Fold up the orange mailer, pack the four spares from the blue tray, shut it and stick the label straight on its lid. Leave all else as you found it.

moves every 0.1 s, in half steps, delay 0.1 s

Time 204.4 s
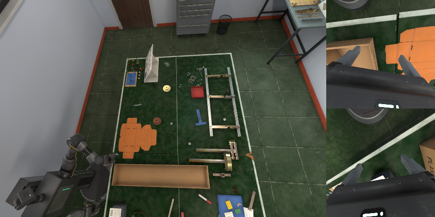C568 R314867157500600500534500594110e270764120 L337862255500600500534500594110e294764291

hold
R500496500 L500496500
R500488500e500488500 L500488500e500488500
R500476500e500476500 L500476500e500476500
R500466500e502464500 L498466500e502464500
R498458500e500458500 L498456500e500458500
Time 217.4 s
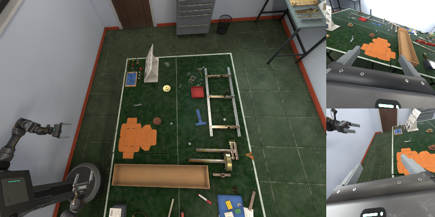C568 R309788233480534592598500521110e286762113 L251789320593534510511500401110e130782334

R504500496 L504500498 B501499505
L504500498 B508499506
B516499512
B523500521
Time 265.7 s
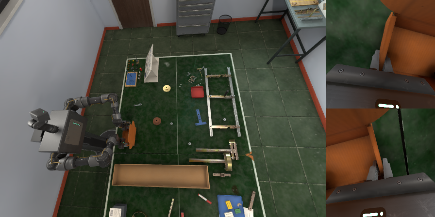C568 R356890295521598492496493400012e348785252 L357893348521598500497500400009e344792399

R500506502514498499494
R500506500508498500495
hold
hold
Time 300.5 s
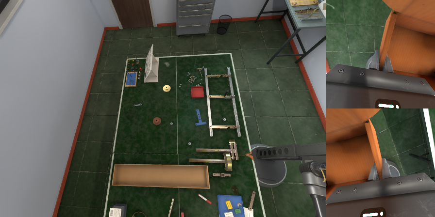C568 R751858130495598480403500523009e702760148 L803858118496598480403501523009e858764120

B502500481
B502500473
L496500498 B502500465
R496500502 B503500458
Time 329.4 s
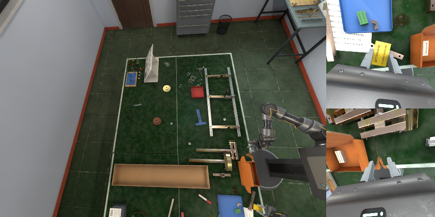C568 R675868279479595477496523597036e683776352 L670869163463592509523499597040e698779101

L511504630498482498500
L497502634498486500500e379478700
L495500632498488500500e409474701
L497500630500490500500e441480686
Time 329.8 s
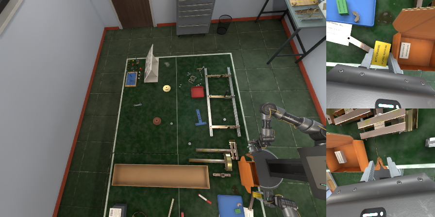C568 R674868280480595477496523597036e683775352 L671870190463593504512500599040e673775139

L499502628500490500500e464486675
L497502628500490500500e482486665
L494508624500490500500e497492646
L496522612502492500500e504506622
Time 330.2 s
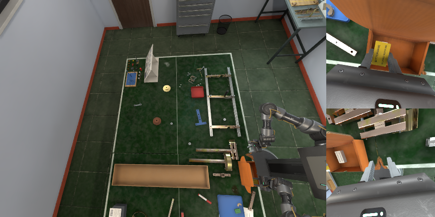C568 R674868280480595477496523597036e683775352 L669871217463593501504501600040e669773173

L499550570
L501574528
L500580502
L500574496
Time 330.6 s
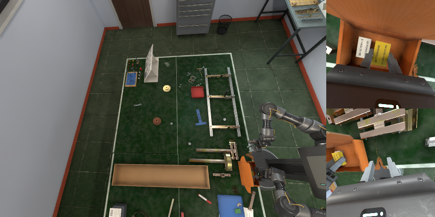C568 R674868279480595477496523597036e683776352 L669886226463593501503500600040e670784183

L500558496
L500542498500500500510
L500520498500500500508e504512504
hold
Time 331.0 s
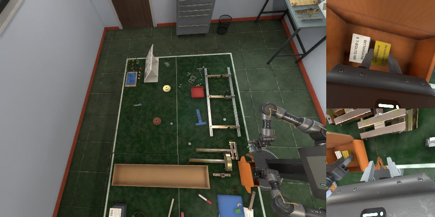C568 R674868280479595477496523597036e683776352 L669893226463593501502500600049e671791183

L502500498500500500500
L502494500
L502468500
L500434500
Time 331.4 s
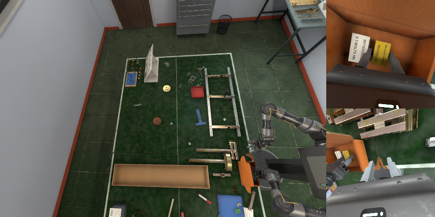C568 R674868280480595477496523597036e683776352 L669891226463593501503500600048e670789183

L500404496
L499392484
L498420446500498500500
L496460402500496500500e493456416
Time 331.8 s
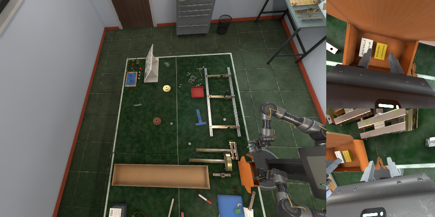C568 R674868280479595476496523597036e683776352 L669872222462593501502500600048e669773178

L496488376500496502500
L493498370500496502500
L491502372498496500500
L485500374498494500500
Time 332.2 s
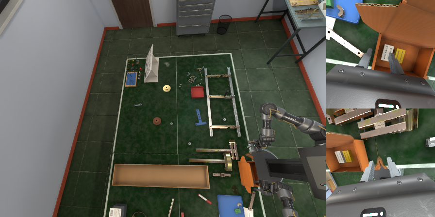C568 R674868279479595477496523597036e683776352 L668870192462592499499500600048e670771152

L468500381500492502500e539498355
L448502388500488504497
L426502397498484506500
L415504405498482506500
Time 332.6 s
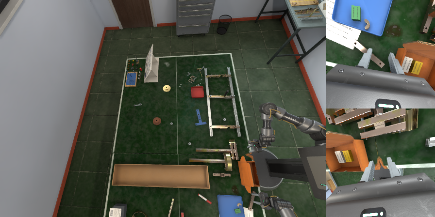C568 R674868279479595477496523597036e683776352 L656871169459591495489501599045e680771125

L409502411500482506500
L409502413500482506500
L407502411500482506500e525502463
L413502415498484506500e517502477
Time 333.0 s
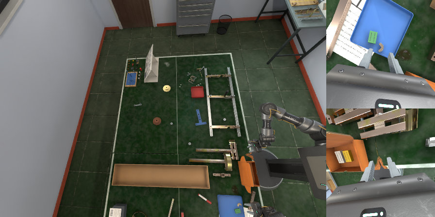C568 R674868280479595477496523597036e683776352 L639872153457590490478500598045e687772113

L444500448e506502490
L479500481500496502500e500502496
hold
hold
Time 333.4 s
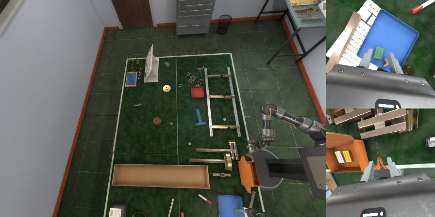C568 R674868280479595477496523597036e683776352 L632872146456589488474500596045e688773111

L502530502500506502497e506532490
L502562502500510500500e508558488
L504580498500508500500
L500572498500506500500
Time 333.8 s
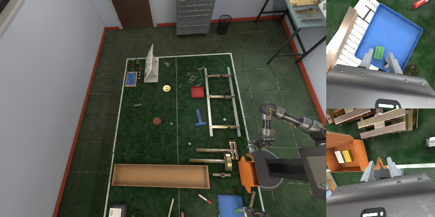C568 R674868279479595477496523597036e683776352 L632884146456589490479500598042e689782110

L500558500
L502542504500502500497
L502528504500500502497
L500518502500500502497
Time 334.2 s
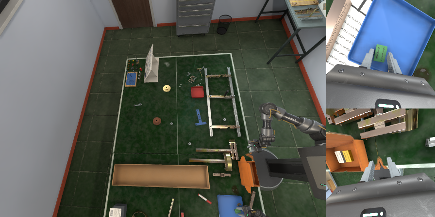C568 R674868280479595477496523597036e683776352 L632892147455589491480500598039e689788112

L500510500
hold
hold
L500498500500500500497
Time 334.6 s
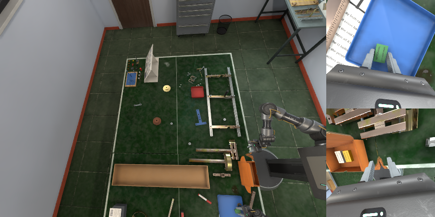C568 R674868280479595477496523597036e683776352 L632893147455589491480500598036e689789112

L500498500500500500497
L500498500500500500497
hold
L500498500500500500497
L500488500500500500497
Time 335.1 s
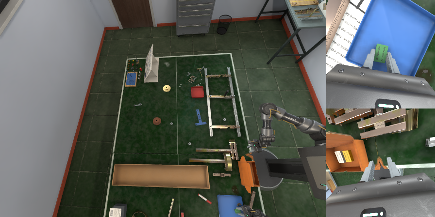C568 R674868280480595477496523597036e683776352 L632893147455589491480500598032e689789112

L500474500500500500497
L500450500500500500497
L502436500500500500497
L500452502500500500497e500462492
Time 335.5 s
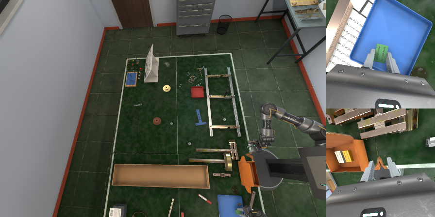C568 R674868280480595477496523597036e683776352 L632882147455589491480500598032e690784110

L500480500500500500497e498482502
L500498500500500498497
L502502500500500498497
L500500500500500500497
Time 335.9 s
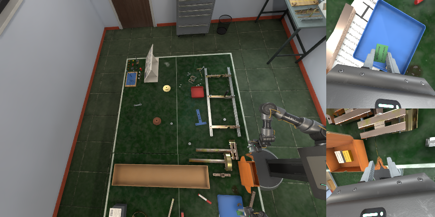C568 R674868280480595477496523597036e683776352 L632881147456589491480500598032e689781110

L502492500500500500497
L514454496500502500497
L534416487500504500497
L569430470500510502497
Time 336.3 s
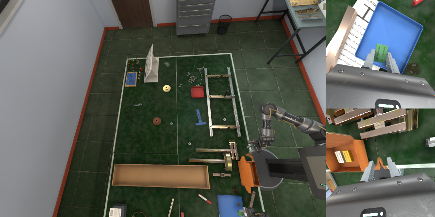C568 R674868280480595477496523597036e683776352 L637871145455589492482500598032e693776106

L604468456500516500497
L624496450500520500497
L621500460500518500497
L604502504500516500497
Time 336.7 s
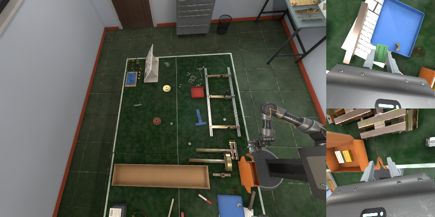C568 R674868279479595477496523597036e683776352 L661869136454589497494500600032e713775089

L576500559500514500497
L540502605500508498497
L511502628500504498500
L495502638
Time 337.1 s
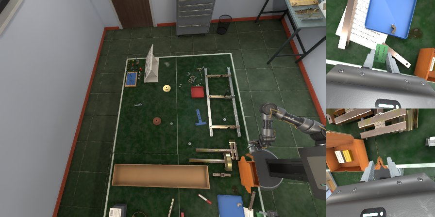C568 R674868280479595477496523597036e683776352 L669869154454589500500500600032e700777099

L493502636
L497500634
L497500634500502500497e405478696
L497500634500502500497e433474693
